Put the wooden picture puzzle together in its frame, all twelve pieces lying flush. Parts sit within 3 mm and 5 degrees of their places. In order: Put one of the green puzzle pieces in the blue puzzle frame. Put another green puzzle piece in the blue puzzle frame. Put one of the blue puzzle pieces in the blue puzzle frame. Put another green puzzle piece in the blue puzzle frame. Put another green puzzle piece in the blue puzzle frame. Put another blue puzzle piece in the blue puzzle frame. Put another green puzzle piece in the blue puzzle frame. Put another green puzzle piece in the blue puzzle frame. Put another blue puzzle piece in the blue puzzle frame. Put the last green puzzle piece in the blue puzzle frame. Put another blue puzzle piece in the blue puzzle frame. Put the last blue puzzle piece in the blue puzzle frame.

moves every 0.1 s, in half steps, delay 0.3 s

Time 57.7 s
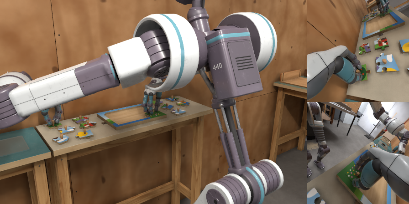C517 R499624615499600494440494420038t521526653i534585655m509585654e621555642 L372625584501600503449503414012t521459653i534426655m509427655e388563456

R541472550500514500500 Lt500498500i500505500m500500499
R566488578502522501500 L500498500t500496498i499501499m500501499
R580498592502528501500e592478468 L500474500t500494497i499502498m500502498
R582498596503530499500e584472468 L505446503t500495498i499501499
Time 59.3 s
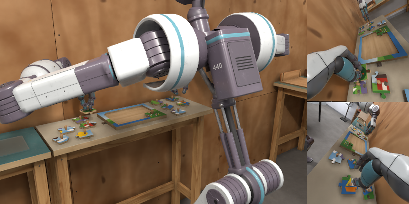C517 R539612663496600498409496460034t521531654i534585655m509585654e660541626 L416612600501600502445503417001t522453653i534432655m509432654e387564467

L623500547501504498500e518526580
L624500545501506498500
L623498547t500494498
L623500547500504500500
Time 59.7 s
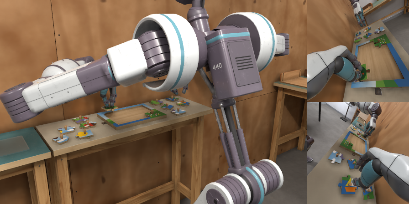C517 R539612663497600498409496460034t521531654i534585655m509585654e660541626 L442612610501600502442503419001t522453653i534432655m509432654e390569483

L621500546500506500500
L614502543t500494498e540518585
L582512529503502499500e531514557
L545520516503502499500
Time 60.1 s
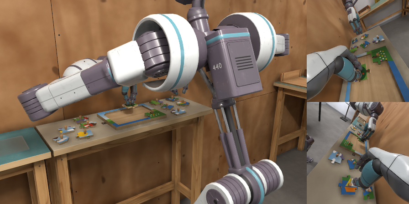C517 R539612663497600498409496460034t521531654i534585655m509585654e660541626 L469612620502600502439503421001t522453653i534432655m509432655e396575502

L517520504
hold
hold
hold
